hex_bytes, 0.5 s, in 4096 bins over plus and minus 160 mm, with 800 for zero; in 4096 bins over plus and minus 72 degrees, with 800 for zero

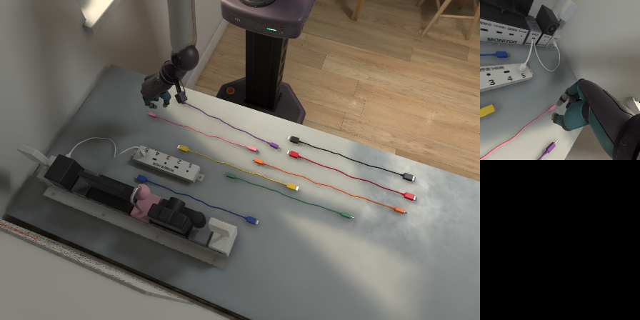R -275 904 624, -3 100 9, -98 -2 -17, 8, tips 15 31 125, 16 64 125, 6 44 74, -10 40 66, -21 39 59. Base. Camera 1797, -1 90 43, 100 1 0

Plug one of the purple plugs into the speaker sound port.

6BE7618927BE957CD2EC3800800800800800800800800800800800800800800800800800800
